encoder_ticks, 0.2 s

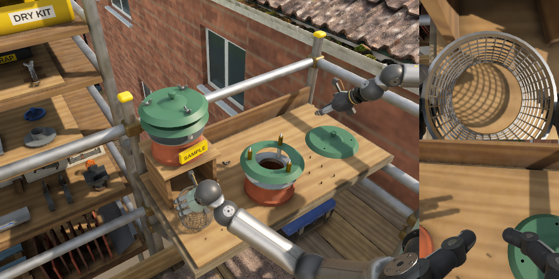R joints 122 73 -124 113 -47 -20 -147, 641 -400 273, 71 0 -70, 0 -100 0, 27, tips 0 -23 145, 23 103 129, 0 22 147, -23 102 129. L joints 31 -11 18 87 -14 -84 69, 734 211 126, 55 -20 -81, -34 -94 0, 120, tips 0 71 145, 23 -67 147, 0 -67 146, -23 -64 147. Torso joints 739. Base. Camera 105 677 1052, 59 -51 -63, -68 -74 -4
3438,2882,640,3329,1514,1822,372,27,0,-23,145,23,103,129,0,22,147,-23,102,129,2405,1926,2248,3033,1892,1092,2837,120,0,71,145,23,-67,147,0,-67,146,-23,-64,147,739,0,0,2048

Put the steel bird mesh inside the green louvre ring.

3438,2884,640,3329,1515,1822,372,28,0,-24,145,23,104,128,0,22,147,-23,103,129,2398,1920,2203,3089,1916,1046,2867,105,0,61,148,23,-62,149,0,-61,148,-23,-59,148,739,0,0,2048
